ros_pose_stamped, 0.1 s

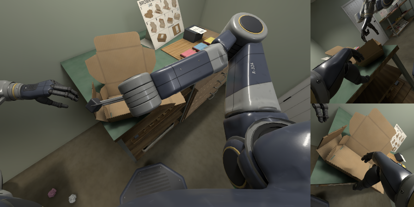R 380 -2 928, 8 1 -100, 99 6 8, 88, tips 15 -5 124, 24 98 125, 7 98 126, -10 40 66, -21 39 59. L 471 261 906, 0 -53 -85, 0 85 -53, 57, tips 15 -11 124, 24 -83 125, 6 -83 125, -10 -40 66, -21 -39 60. Base. Head -14 54. Camera 103 -16 1298, 56 -15 -81, -25 -97 0
right_pose: {position: {x: 0.3803, y: -0.0018, z: 0.9283}, orientation: {x: 0.685, y: 0.727, z: 0.031, w: 0.029}}
right_gripper: {position: 0.0883}
right_thumb: {thumb_x: 0.0150, thumb_y: -0.0050, thumb_z: 0.1245}
right_index: {index_x: 0.0240, index_y: 0.0984, index_z: 0.1251}
right_middle: {middle_x: 0.0065, middle_y: 0.0984, middle_z: 0.1255}
right_ring: {ring_x: -0.0100, ring_y: 0.0403, ring_z: 0.0656}
right_little: {little_x: -0.0215, little_y: 0.0388, little_z: 0.0592}
left_pose: {position: {x: 0.4713, y: 0.2610, z: 0.9059}, orientation: {x: -0.002, y: -0.961, z: 0.278, w: 0.001}}
left_gripper: {position: 0.0569}
left_thumb: {thumb_x: 0.0149, thumb_y: -0.0110, thumb_z: 0.1245}
left_index: {index_x: 0.0237, index_y: -0.0827, index_z: 0.1252}
left_middle: {middle_x: 0.0061, middle_y: -0.0831, middle_z: 0.1253}
left_ring: {ring_x: -0.0097, ring_y: -0.0401, ring_z: 0.0660}
left_little: {little_x: -0.0207, little_y: -0.0393, little_z: 0.0597}
base: {forward: 0.0000, left: 0.0000, turn_left: 0.000}
head: {pan: -0.251, tilt: 0.950}

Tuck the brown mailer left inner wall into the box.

right_pose: {position: {x: 0.3892, y: -0.0060, z: 0.9308}, orientation: {x: 0.626, y: 0.779, z: 0.026, w: 0.024}}
right_gripper: {position: 0.0881}
right_thumb: {thumb_x: 0.0149, thumb_y: -0.0054, thumb_z: 0.1236}
right_index: {index_x: 0.0235, index_y: 0.0989, index_z: 0.1257}
right_middle: {middle_x: 0.0066, middle_y: 0.0985, middle_z: 0.1255}
right_ring: {ring_x: -0.0100, ring_y: 0.0400, ring_z: 0.0659}
right_little: {little_x: -0.0213, little_y: 0.0389, little_z: 0.0593}
left_pose: {position: {x: 0.4720, y: 0.2606, z: 0.9056}, orientation: {x: -0.002, y: -0.961, z: 0.278, w: 0.001}}
left_thumb: {thumb_x: 0.0149, thumb_y: -0.0112, thumb_z: 0.1245}
left_index: {index_x: 0.0236, index_y: -0.0825, index_z: 0.1252}
left_middle: {middle_x: 0.0061, middle_y: -0.0833, middle_z: 0.1253}
left_ring: {ring_x: -0.0098, ring_y: -0.0403, ring_z: 0.0664}
left_little: {little_x: -0.0204, little_y: -0.0393, little_z: 0.0598}
head: {pan: -0.248, tilt: 0.949}
